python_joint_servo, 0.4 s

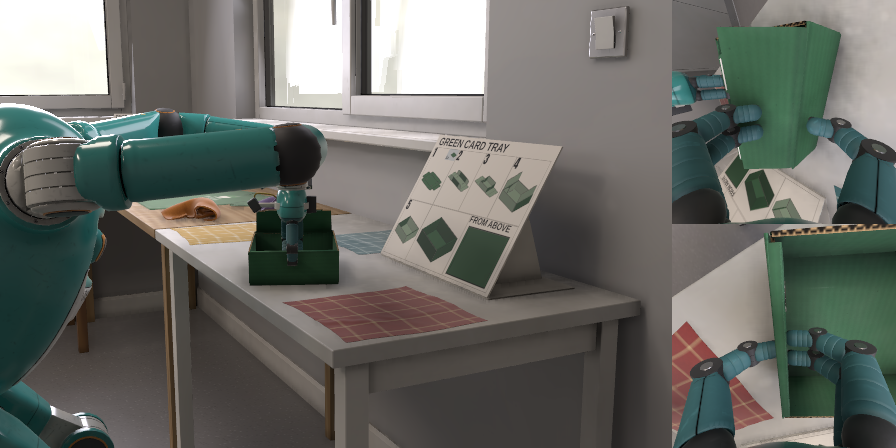R joints 123 45 -77 95 95 -90 6, 515 -23 38, -1 -1 -100, 32 95 -1, 4, tips 0 -13 129, 12 9 129, -12 9 129. L joints 119 71 -87 73 -34 78 90, 582 169 80, -22 -67 -71, 24 67 -70, 43, tips 0 32 129, 12 -29 130, -12 -29 130. Torso joints 272. Base. Camera 65 -1405 365, 36 92 -17, 93 -36 -1
right.servo_j([2.154, 0.792, -1.336, 1.662, 1.659, -1.575, 0.098])
right.gripper.move(0.004)
right.move_thumb(0.000, -0.013, 0.129)
right.move_index(0.012, 0.009, 0.129)
right.move_middle(-0.012, 0.009, 0.129)
left.servo_j([2.074, 1.243, -1.512, 1.272, -0.600, 1.365, 1.570])
left.gripper.move(0.043)
left.move_thumb(0.000, 0.032, 0.129)
left.move_index(0.012, -0.029, 0.130)
left.move_middle(-0.012, -0.029, 0.130)
torso.move(0.272)
base.move(0.000, 0.000, 0.000)

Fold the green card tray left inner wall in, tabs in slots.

right.servo_j([2.146, 0.788, -1.342, 1.659, 1.653, -1.569, 0.096])
right.gripper.move(0.000)
right.move_thumb(0.000, 0.001, 0.123)
right.move_index(0.012, -0.004, 0.121)
right.move_middle(-0.012, -0.003, 0.121)
left.servo_j([2.108, 1.238, -1.538, 1.321, -0.666, 1.330, 1.630])
left.gripper.move(0.046)
left.move_index(0.012, -0.031, 0.131)
left.move_middle(-0.012, -0.033, 0.131)
